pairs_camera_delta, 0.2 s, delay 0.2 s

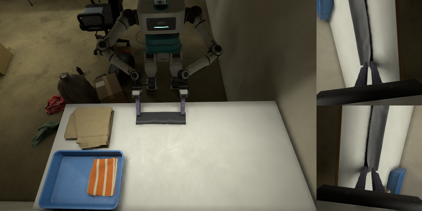R -138 51 1148, 3 97 25, -5 25 -97, 18. L 170 46 1135, 3 97 25, 5 -25 97, 12. Base. Camera 1869, -5 -48 -88

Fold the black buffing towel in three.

R: position x=+0 y=+1 z=-1 rotation rx=+0.1 ry=+0.0 rz=+0.0 grip=+1 | L: position x=+0 y=+1 z=-4 rotation rx=-0.2 ry=+0.0 rz=+0.0 grip=+9
